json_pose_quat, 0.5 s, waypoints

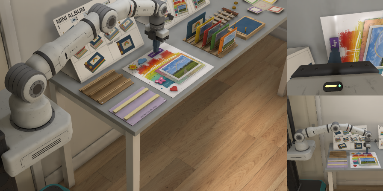R 806 72 25, -1 0 -100, 4 -100 0, 0. Base. Camera -565 -1176 1286, 55 53 -64, 70 -71 1
{"arm": {"position": [0.806, 0.072, 0.025], "rotation": [0.001, 1.000, 0.020, -0.004], "gripper": 0.000}, "base": [0.000, 0.000, 0.000]}

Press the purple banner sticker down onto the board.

{"arm": {"position": [0.738, 0.065, 0.084], "rotation": [-0.003, 1.000, 0.023, -0.002], "gripper": 0.038}}
